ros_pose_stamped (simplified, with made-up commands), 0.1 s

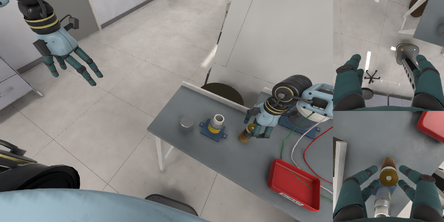R 490 -224 101, 0 0 -100, -99 -14 0, 44, tips 18 -30 131, 19 30 131, -19 30 131, -19 -30 131. L 378 389 316, 0 0 -100, 0 -100 0, 112, tips 19 66 131, 19 -66 131, -19 -66 131, -19 66 131. Base. Camera 123 22 616, 55 17 -82, 29 -96 0
right_pose: {position: {x: 0.4900, y: -0.2240, z: 0.1012}, orientation: {x: 0.756, y: -0.654, z: -0.001, w: 0.001}}
right_gripper: {position: 0.0440}
right_thumb: {thumb_x: 0.0184, thumb_y: -0.0302, thumb_z: 0.1314}
right_index: {index_x: 0.0186, index_y: 0.0300, index_z: 0.1312}
right_middle: {middle_x: -0.0186, middle_y: 0.0299, middle_z: 0.1310}
right_ring: {ring_x: -0.0186, ring_y: -0.0300, ring_z: 0.1313}
left_pose: {position: {x: 0.3776, y: 0.3892, z: 0.3164}, orientation: {x: 1.000, y: 0.000, z: -0.001, w: 0.001}}
left_gripper: {position: 0.1117}
left_thumb: {thumb_x: 0.0186, thumb_y: 0.0661, thumb_z: 0.1310}
left_index: {index_x: 0.0186, index_y: -0.0661, index_z: 0.1310}
left_middle: {middle_x: -0.0186, middle_y: -0.0661, middle_z: 0.1310}
left_ring: {ring_x: -0.0186, ring_y: 0.0661, ring_z: 0.1310}
base: {forward: 0.0000, left: 0.0000, turn_left: 0.000}

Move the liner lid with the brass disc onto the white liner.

right_pose: {position: {x: 0.4902, y: -0.2240, z: 0.1010}, orientation: {x: 0.756, y: -0.654, z: -0.001, w: 0.001}}
right_gripper: {position: 0.0302}
right_thumb: {thumb_x: 0.0184, thumb_y: -0.0207, thumb_z: 0.1314}
right_index: {index_x: 0.0186, index_y: 0.0210, index_z: 0.1312}
right_middle: {middle_x: -0.0186, middle_y: 0.0209, middle_z: 0.1310}
right_ring: {ring_x: -0.0186, ring_y: -0.0210, ring_z: 0.1313}
left_pose: {position: {x: 0.3780, y: 0.3892, z: 0.3162}, orientation: {x: 1.000, y: 0.000, z: 0.000, w: 0.000}}
base: {forward: 0.0000, left: -0.0001, turn_left: 0.000}
